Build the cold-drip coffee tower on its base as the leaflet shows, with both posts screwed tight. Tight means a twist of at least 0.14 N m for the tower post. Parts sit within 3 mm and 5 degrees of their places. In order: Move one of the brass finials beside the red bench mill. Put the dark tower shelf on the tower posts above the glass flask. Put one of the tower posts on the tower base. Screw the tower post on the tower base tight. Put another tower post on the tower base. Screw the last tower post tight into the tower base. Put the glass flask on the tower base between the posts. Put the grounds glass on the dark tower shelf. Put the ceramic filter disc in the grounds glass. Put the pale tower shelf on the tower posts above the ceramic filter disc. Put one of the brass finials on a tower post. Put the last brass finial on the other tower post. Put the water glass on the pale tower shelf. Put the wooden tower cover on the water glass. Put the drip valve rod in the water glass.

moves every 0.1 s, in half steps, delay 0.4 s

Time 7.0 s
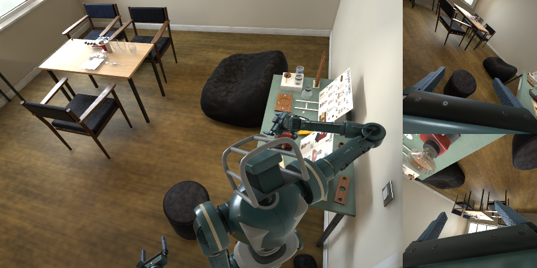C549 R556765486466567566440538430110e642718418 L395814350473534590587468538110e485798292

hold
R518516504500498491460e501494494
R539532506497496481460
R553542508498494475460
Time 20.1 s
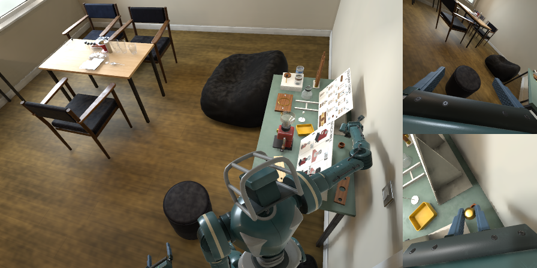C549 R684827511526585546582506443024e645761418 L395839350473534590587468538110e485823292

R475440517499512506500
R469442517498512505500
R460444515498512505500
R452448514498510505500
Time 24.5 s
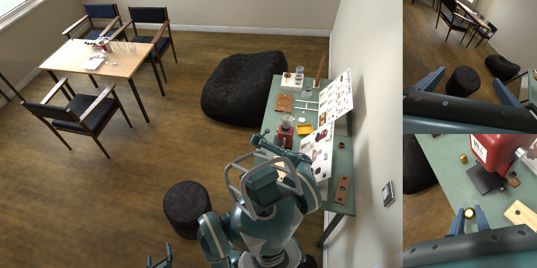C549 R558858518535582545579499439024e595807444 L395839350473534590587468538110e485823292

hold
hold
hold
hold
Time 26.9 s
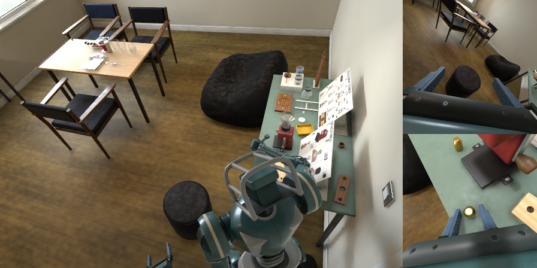C549 R558866517535582545579500438040e593810442 L395839350473534590587468538110e485823292

R512420542500494500500
R516414547501492503500
R519412546501490503500
R521414542500490500488
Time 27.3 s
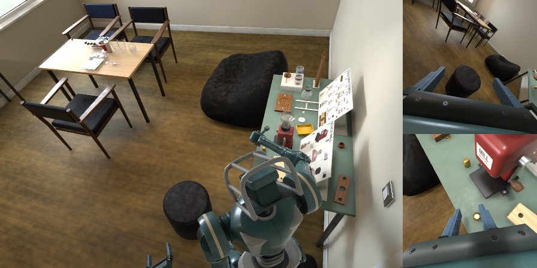C549 R558848524535582545580500440040e593803447 L395839350473534590587468538110e485823292

R524414539500490500500
R526416536501490503500
R527418532503494503500
R532420527502500505500
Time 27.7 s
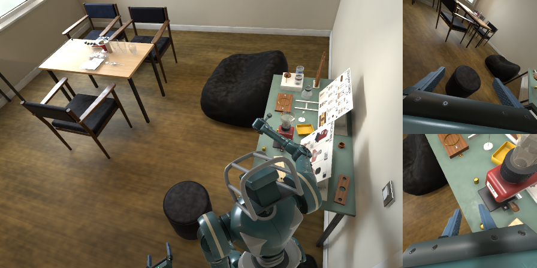C549 R562829534531582548584501446040e594794452 L395839350473534590587468538110e485823292

R534422522503508508500
R538424519503514508500
R539426515503516508500
R541428512502516510500
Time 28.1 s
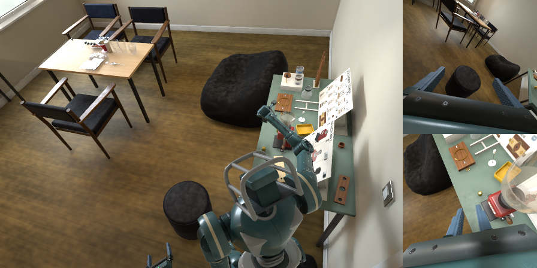C549 R567813541527582550586503449028e595787454 L395839350473534590587468538110e485823292

R545432507502518510500
R549432504503518508500
R553436499503518508500
R554440496503518508500
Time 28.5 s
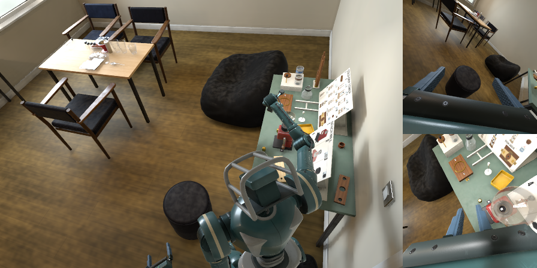C549 R575796545526583549580509441028e595778457 L395839350473534590587468538110e485823292

R554446491503518508500
R551456490503516508500
R532476492500510504500
R510492498
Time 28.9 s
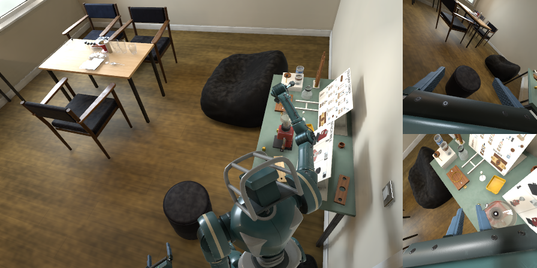C549 R586781546527584547570516431028e596770458 L395839350473534590587468538110e485823292

hold
hold
R525484493501508503500
R550468485504514506500
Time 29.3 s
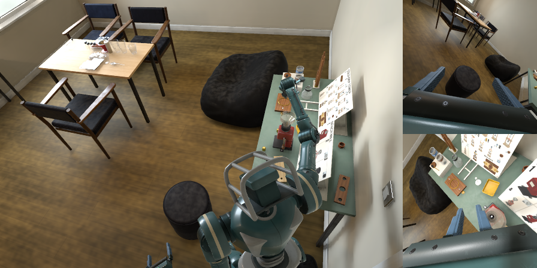C549 R595773544527585545563520425028e599764457 L395839350473534590587468538110e485823292

R564464480503516508500
R565470476503518508500
R566478475503520508500
R565486472503520508500
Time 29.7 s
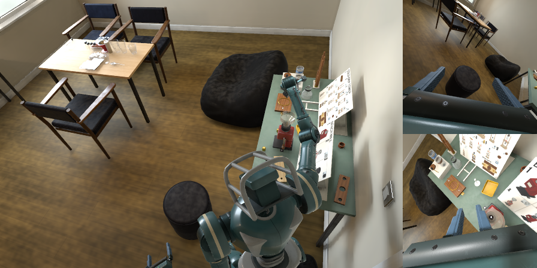C549 R599771543528585544559521422028e599764457 L395839350473534590587468538110e485823292

R563492471503518508500
R561496470501518507500
R561502470501518507500
R565508467503520508500
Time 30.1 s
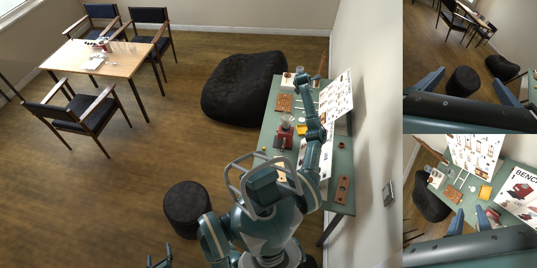C549 R613765538529586543546526415028e606761455 L395839350473534590587468538110e485823292

R566514464503522508500
R566522464503524508500
R564528465503524508500
R560532468503524508500
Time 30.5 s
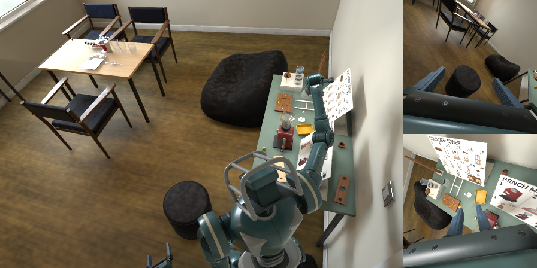C549 R627764532530587540532530410028e614762451 L395839350473534590587468538110e485823292

R558538467503526508500
R556542468502526510500
R556548468502528510500
R554552467502530510500
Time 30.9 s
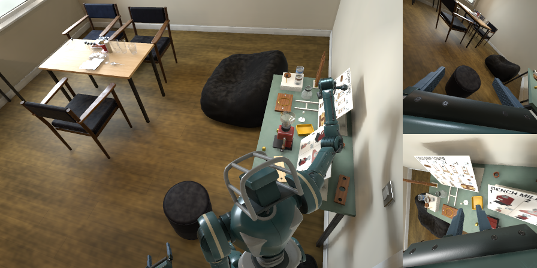C549 R644770523532588536511534407028e625767442 L395839350473534590587468538110e485823292

R552556466502530510500e537504455
R550562465502532510500e539494452
R548566466502532510500
R544568469501532512500
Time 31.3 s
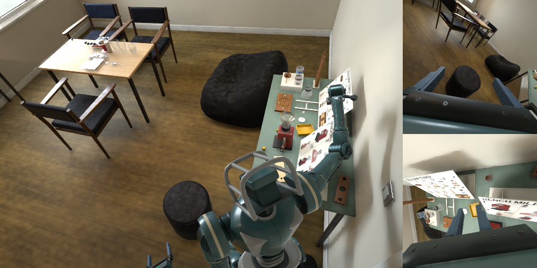C549 R655780517532589532491536407028e632769436 L395839350473534590587468538110e485823292

R540570470501532512500
R535572470501534512500
R531574470500534511500
R528578471500532511500
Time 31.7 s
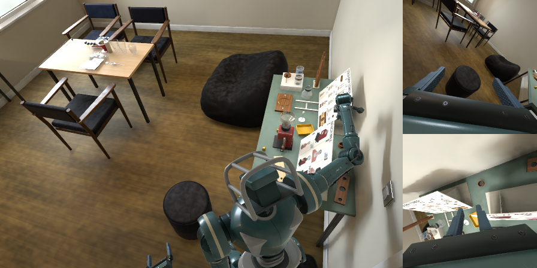C549 R666794509532591525466536413028e640769426 L395839350473534590587468538110e485823292

R525580469500532511500
R521576468501534512500
R516574468501534512500
R514572469500532511500
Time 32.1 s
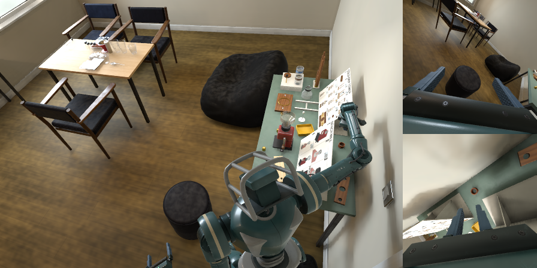C549 R674810502530594517442532426028e644762419 L395839350473534590587468538110e485823292

R507572468498530510500
R504570467499530508500
R497566462500532509500
R494562460500532509500
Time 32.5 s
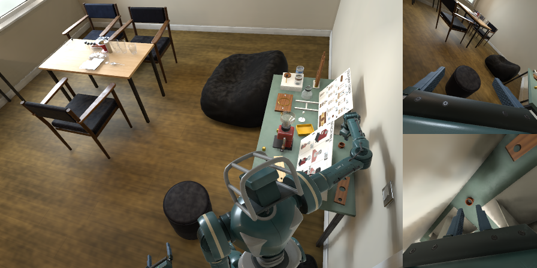C549 R679829494525596510420526446028e645761418 L395839350473534590587468538110e485823292

R489554460499530506500
R485546460499526506500
R483540455501526507500
R478540451500528509500
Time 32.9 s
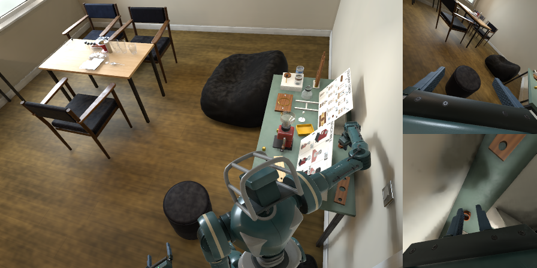C549 R679844486520598504408520467028e645762418 L395839350473534590587468538110e485823292

R475534447500528509500
R471528443501528507500
R470520441499528506500
R470514441499528506500
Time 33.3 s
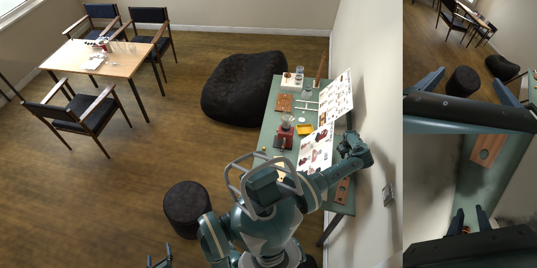C549 R676853477516599501402516485028e645758417 L395839350473534590587468538110e485823292

R465508436500530509500
R461506430502530510500
R460502428503530508500
R463500431503528508500
